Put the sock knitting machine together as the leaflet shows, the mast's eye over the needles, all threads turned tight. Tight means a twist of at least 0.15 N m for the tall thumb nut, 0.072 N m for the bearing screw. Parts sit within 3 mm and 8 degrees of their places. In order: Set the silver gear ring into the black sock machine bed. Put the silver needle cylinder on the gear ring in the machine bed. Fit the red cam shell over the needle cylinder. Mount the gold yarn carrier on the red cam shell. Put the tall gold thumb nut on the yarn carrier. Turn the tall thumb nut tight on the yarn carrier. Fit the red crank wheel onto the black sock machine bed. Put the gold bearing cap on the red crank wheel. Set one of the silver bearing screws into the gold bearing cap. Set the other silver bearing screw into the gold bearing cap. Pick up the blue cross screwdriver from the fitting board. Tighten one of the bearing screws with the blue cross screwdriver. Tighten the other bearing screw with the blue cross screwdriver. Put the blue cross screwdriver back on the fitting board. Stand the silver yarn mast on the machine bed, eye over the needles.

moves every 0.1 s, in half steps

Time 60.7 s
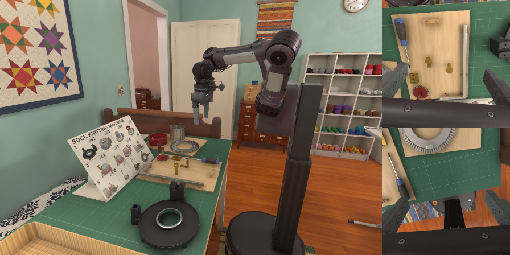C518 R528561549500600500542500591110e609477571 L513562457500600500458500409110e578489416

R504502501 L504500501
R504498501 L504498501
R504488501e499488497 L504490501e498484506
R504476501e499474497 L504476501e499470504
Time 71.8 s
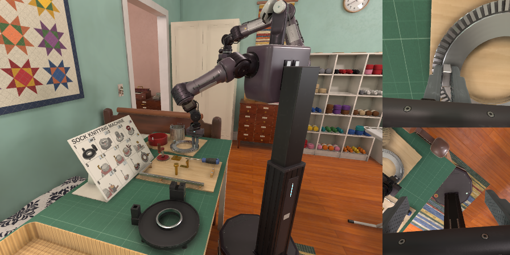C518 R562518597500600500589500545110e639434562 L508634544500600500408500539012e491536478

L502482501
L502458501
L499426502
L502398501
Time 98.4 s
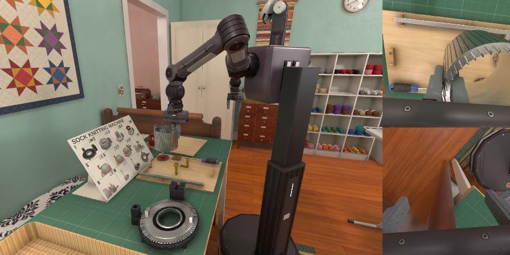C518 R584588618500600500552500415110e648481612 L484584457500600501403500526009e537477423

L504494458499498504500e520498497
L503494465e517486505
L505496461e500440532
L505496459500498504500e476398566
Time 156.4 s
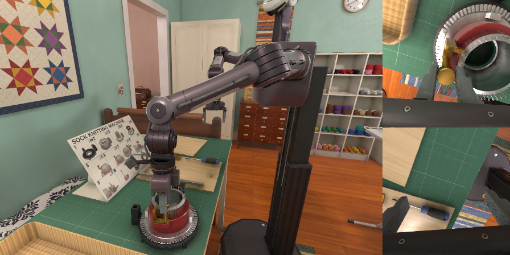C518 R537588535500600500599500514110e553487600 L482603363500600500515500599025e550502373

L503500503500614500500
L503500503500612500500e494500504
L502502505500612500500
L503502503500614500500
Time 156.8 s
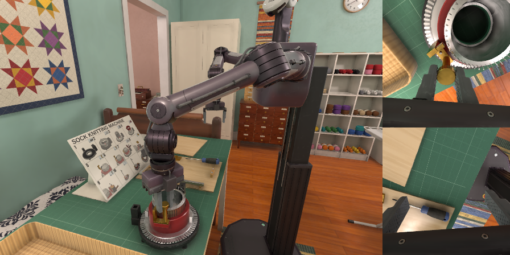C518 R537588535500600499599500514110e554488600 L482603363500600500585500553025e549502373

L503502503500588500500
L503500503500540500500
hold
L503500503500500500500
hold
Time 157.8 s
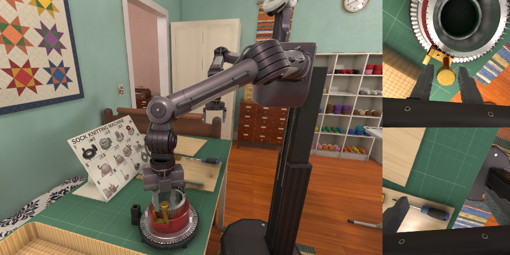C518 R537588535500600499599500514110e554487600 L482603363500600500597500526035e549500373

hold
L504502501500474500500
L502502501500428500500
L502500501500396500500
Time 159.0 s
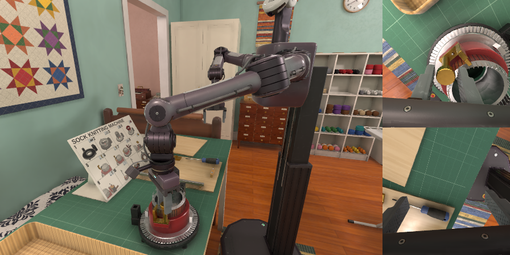C518 R537588535500600499599500514110e553488600 L482603363500600500437500577033e551509372

L503500503500386500500
L504500501500388500500
L504500501500388500500
L504500501500386500500
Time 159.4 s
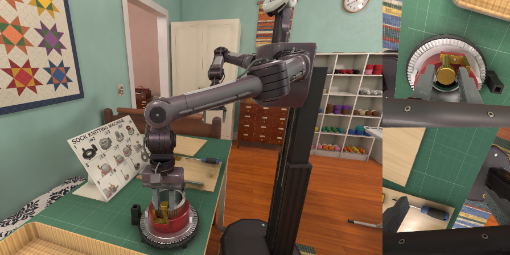C518 R537588535500600499599500514110e554488600 L482603363500600500401500512033e552511372

L504500501498388499500e491504505
L501500503498388499500
L500500504500388500500
L503500503500386500500e498500506
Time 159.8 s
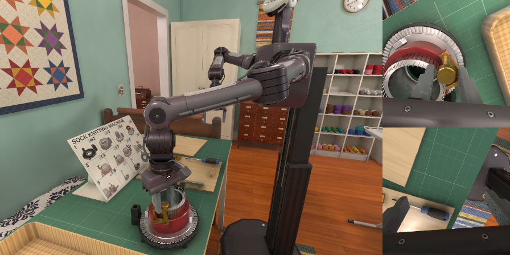C518 R537588535500600499599500514110e554488600 L482603363500600500434500425033e552513372

L504500501500386500500
L504500501500388500500e494498504
L504502501500388500500
L501498503499388502500e495502502
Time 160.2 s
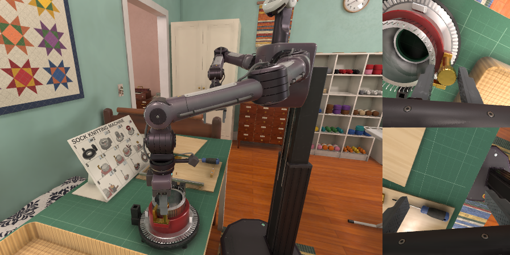C518 R537588535500600499599500514110e554488600 L482603363500600500515500401033e552514372

L504500501500386500500e494494504
L504500501500412500500
L503500503500458500500
hold
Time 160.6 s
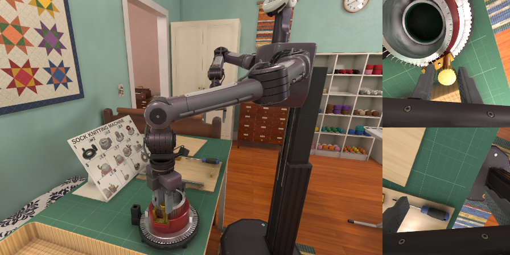C518 R537588535500600499599500514110e554488600 L482603363500600500570500428033e552513372

hold
hold
L504500501500502500467
hold
hold
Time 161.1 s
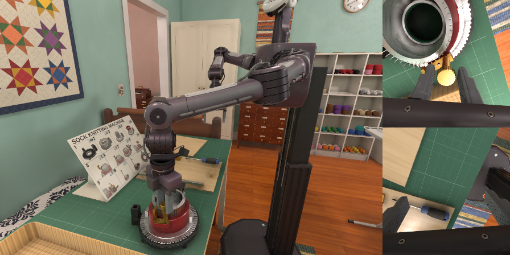C518 R537588535500600499599500514110e554488600 L482603363500600500569500428033e552514372

hold
hold
hold
L501500503500524500500
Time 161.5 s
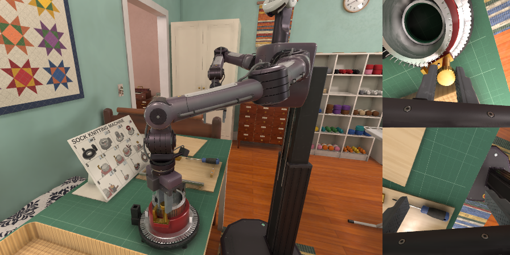C518 R537588535500600499599500514110e554488600 L482603363500600500569500428025e552514372

L501500503500572500500
L503500503499604502500
L503500503499612502500
L503500503500612500500e491484505
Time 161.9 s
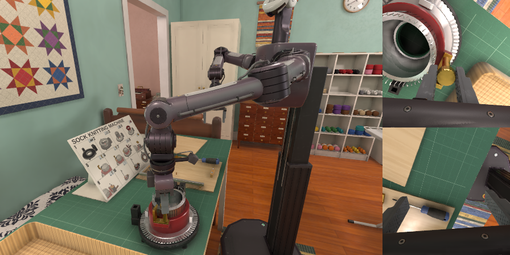C518 R537588535500600499599500514110e554488600 L482603363500600500519500402025e552512371

L502500505500612500500
L502500505500614500500
L502500505500614500500
L502500505500612500500
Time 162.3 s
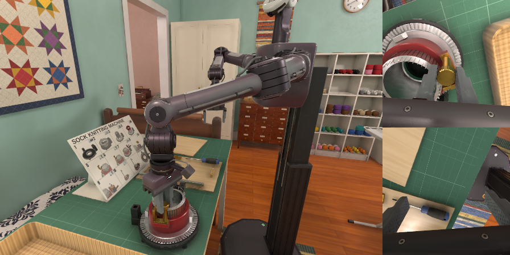C518 R537588535500600500599500514110e554488600 L482603363500600500429500429025e551509372

L502500505500614500500e493482508
L502500505500614500500
L502500505500614500500
L502500505500614500500
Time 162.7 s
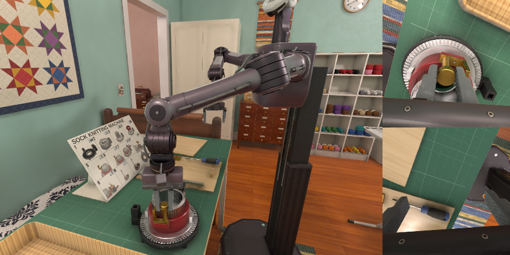C518 R537588535500600500599500514110e554488600 L482603363500600500400500509025e550506372

L504500506500614500500
L504500506500612500500e490476509
L504500506500612500500
L504500506500614500500e493492508
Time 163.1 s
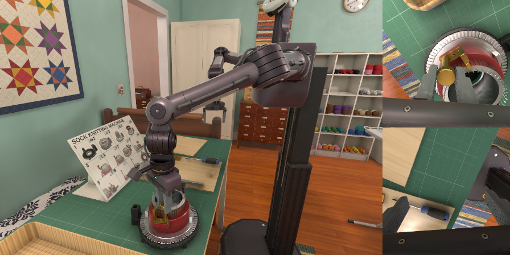C518 R537588535500600500599500514110e554488600 L482603363500600500442500582025e549502373

L504500506500614500500e495502502
L505500504500612500500
L505500504500612500500e495500507
L505500504500614500500e496504505
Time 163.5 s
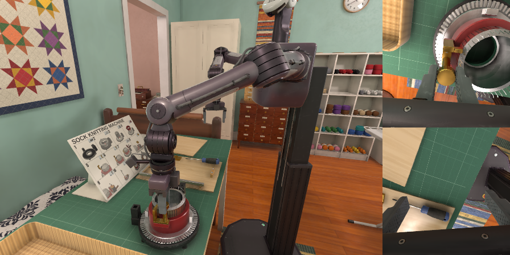C518 R537588535500600499599500514110e554488600 L482603363500600500525500597025e549502373

L505500504500614500500
L505500504500614500500e493500506
Re500500500 L503500503500612500500
L503500503500586500500
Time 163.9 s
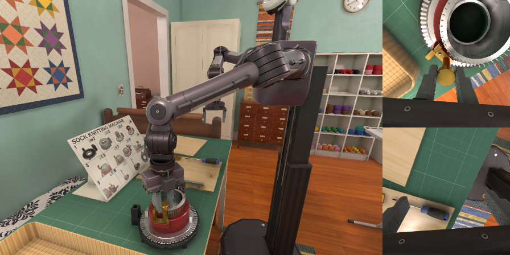C518 R537588535500600499599500514110e553487600 L482603363500600500590500543025e549502373

L503500503500542500500
L503500503
hold
hold
L503500503500500500510
L503500503500500500508
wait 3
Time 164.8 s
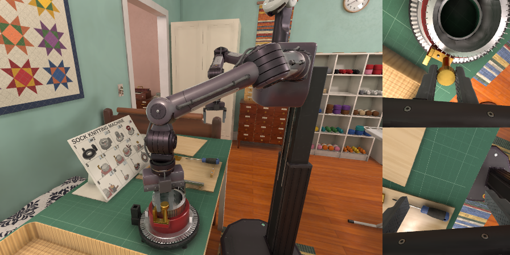C518 R537588535500600499599500514110e554488600 L482603363500600500597500526025e549502373

hold
hold
hold
hold
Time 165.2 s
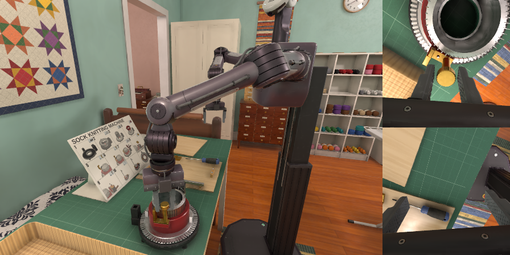C518 R537588535500600499599500514110e554488600 L482603363500600500597500526033e549502373

hold
L504500501500474500500
L504500501500428500500
L502500501500396500500
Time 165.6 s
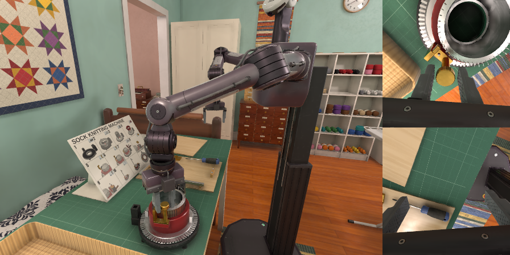C518 R537588535500600499599500514110e553488600 L482603363500600500581500558033e550503373

L502500501500388500500
L504500501500386500500
L503500503498386499500
L503500503498388499500
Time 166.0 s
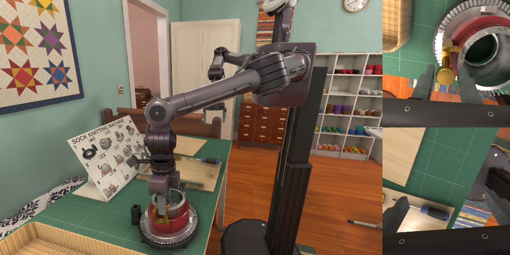C518 R537588535500600499599500514110e553488600 L482603363500600500507500600033e550507372

L503500503500388500500e499508504
L504500501500388500500
L501500503500388500500
L501500503499388502500
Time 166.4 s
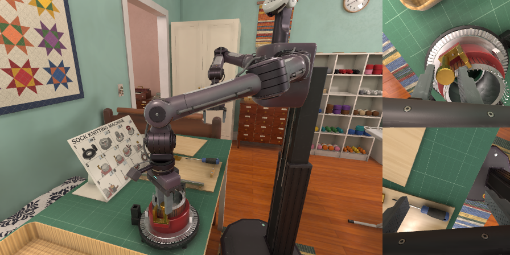C518 R537588535500600499599500514110e554488600 L482603363500600500429500570033e551510372

L504500501500386500500
L504500501500386500500
L503500503498386499500e493504506
L503500503498388499500
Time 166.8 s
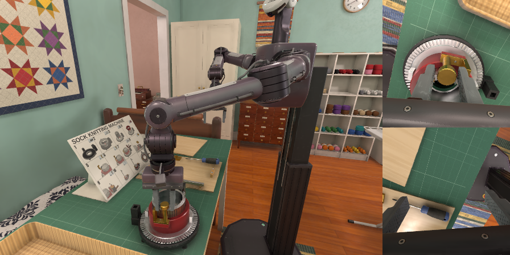C518 R537588535500600499599500514110e554488600 L482603363500600500400500490033e552512372

L501500503500388500500
L504502501500388500500
L504500501500388500500e496498505
L504500501500388500500
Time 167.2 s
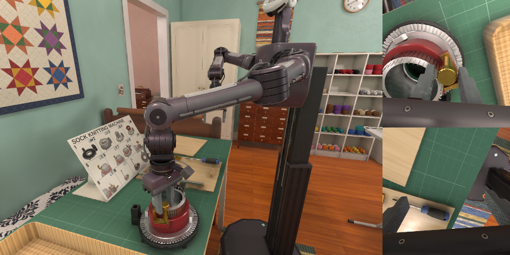C518 R537588535500600499599500514110e554488600 L482603363500600500443500418033e552514372

L503498503500386500500e496496505
L503500503500386500500
L501500503500386500500e491496505
L504502501500388500500
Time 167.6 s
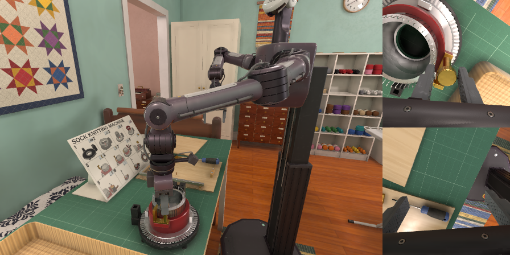C518 R537588535500600499599500514110e554488600 L482603363500600500526500404033e552513372

L502498501500388500500
L506500502500414500500
L503500503500460500500
L503500503500490500500
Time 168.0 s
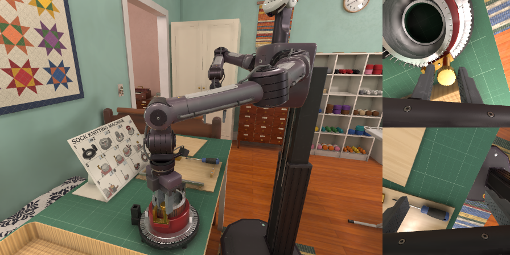C518 R537588535500600499599500514110e554488600 L482603363500600500570500428033e552515372

hold
hold
L504500501500500500467
hold
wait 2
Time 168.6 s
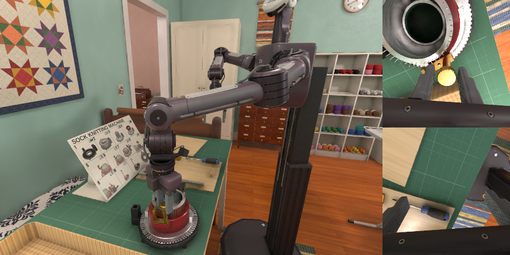C518 R537588535500600499599500514110e554488600 L482603363500600501570500428033e552515372

hold
hold
L501500503499526502500
L501500503499572502500e490484503
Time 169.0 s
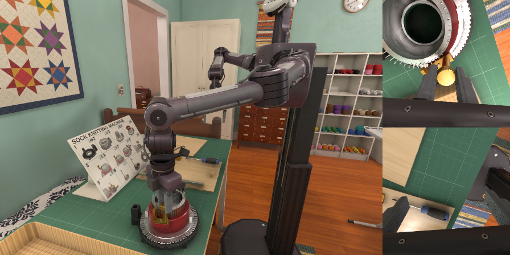C518 R537588535500600499599500514110e554488600 L482603363500600500568500427025e552515372

L501500503500604500500
L501500503500612500500
L503500503500612500500
L503500503500614500500
